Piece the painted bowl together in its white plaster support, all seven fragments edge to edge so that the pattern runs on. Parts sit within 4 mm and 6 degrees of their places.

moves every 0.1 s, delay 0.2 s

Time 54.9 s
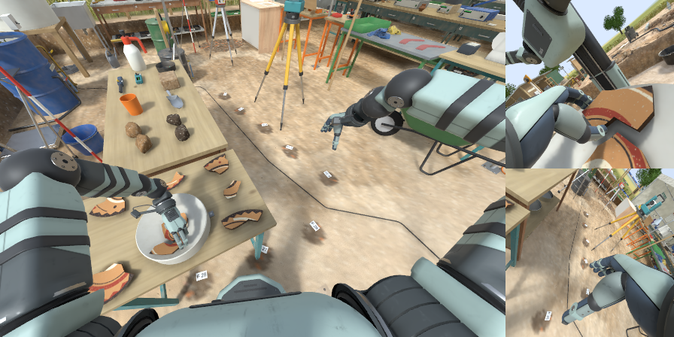C553 R566602359493599491493509599081t513490603i518589604m503590605r489590602e602537278 L437654286515587454429542557031t513482604i520437605m505440604r491464548e409560289 E494552

Li500504500m500502500
hold
L499500499t500496500i500504500m500502500
L499501499t500495499i500504500m500502500
Lm500503500
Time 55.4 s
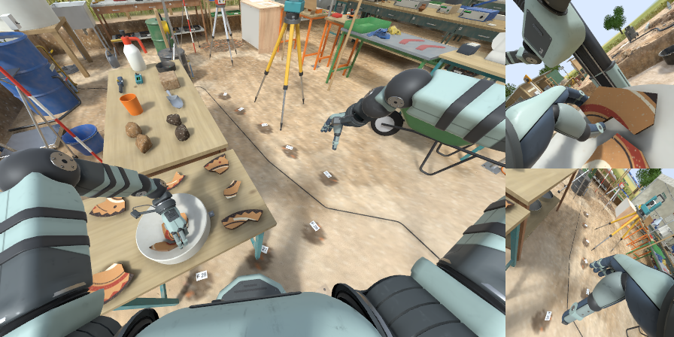C553 R566601359493599491493509599081t513490603i518589604m503590605r489590602e602537279 L437654287515588454429542557025t513479604i520440605m505443604r491464548e409560289 E494552

Lt500495499i500504499
hold
Lt500494499
hold
L499500500498498501500m500502499
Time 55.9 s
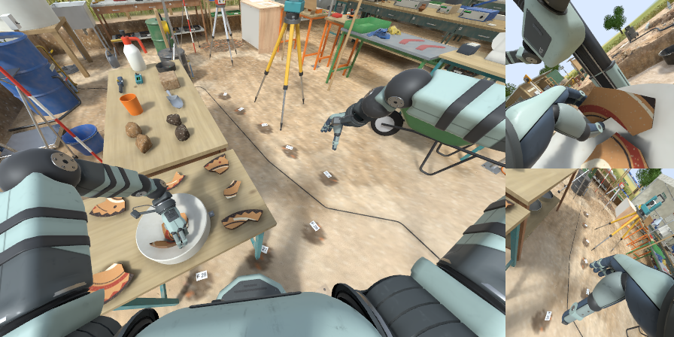C553 R566601359493599491493509599081t513490603i518589604m503590605r489590602e602537279 L437654287515588454429542557021t512478604i520443604m505445605r491464548e409560290 E494552

L498500501497496502500t501498500m500503499r500500501
L497500501497495502500t501499500
L498500501497496501500m500501500
Lt499500500m500498501r500500499
L500500499t500501500i500499500r500500499
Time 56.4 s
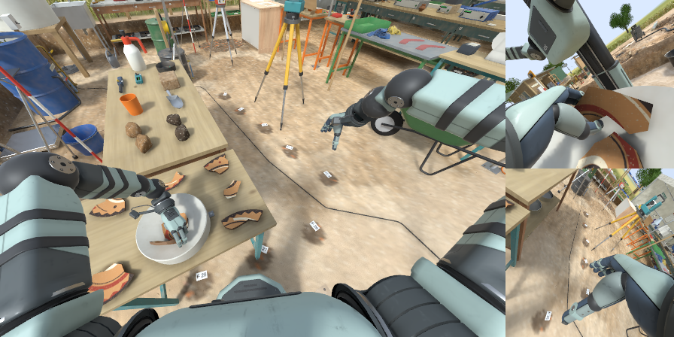C553 R566601359493599491493509599081t513490603i518589604m503590605r489590602e602537279 L436655287516586451425543550016t513475604i520444604m505447604r491464549e407562289 E494552

Lm500497500
Lt500502500i500498500
Lt500502500i500498500m500498500
Lt500502500i500498500m500498500
Lt500502500m500498500
